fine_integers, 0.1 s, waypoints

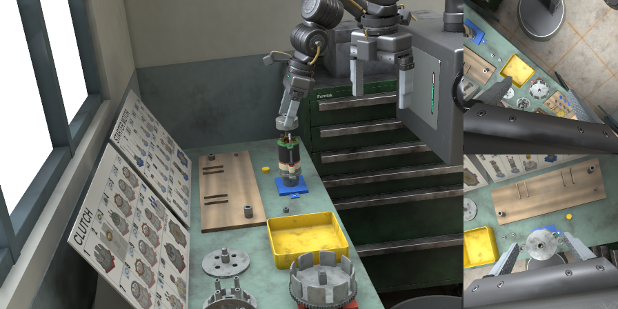R 454 -99 1009, 34 0 -94, -1 -100 -1, 89. L 320 271 1160, 0 0 -100, -47 88 0, 110. Base. Camera 638 1266 1490, -2 -92 -39, -99 6 -10
45422,-9901,100882,-30888,154,-5412,8916,31971,27086,116006,7627,-30455,31,11000,0,0,0

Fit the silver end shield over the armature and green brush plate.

45439,-9947,98486,-30938,408,-5433,7928,31920,27063,116042,7605,-30487,-19,11000,9,1,-1
